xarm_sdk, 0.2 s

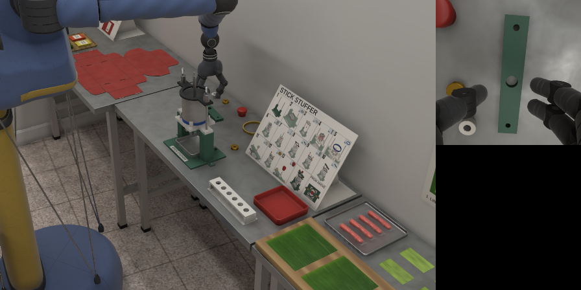R 760 42 69, 0 -1 -100, -100 -3 0, 52, tips 0 -38 176, 15 36 178, -15 36 178. Base. Camera -200 -2009 1330, 36 75 -56, 90 -43 1
arm.set_servo_cartesian([760.4, 42.4, 68.9, -179.9, -0.5, -88.3])
arm.set_gripper_position(290)
arm.move_thumb(0.0, -38.0, 176.3)
arm.move_index(15.2, 36.5, 177.8)
arm.move_middle(-15.2, 36.4, 178.3)
base.move(0.0, 0.0, 0.0)

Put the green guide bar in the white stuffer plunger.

arm.set_servo_cartesian([759.2, 41.7, 66.9, -179.7, -0.4, -88.3])
arm.move_index(15.2, 36.5, 177.7)
arm.move_middle(-15.2, 37.0, 178.1)
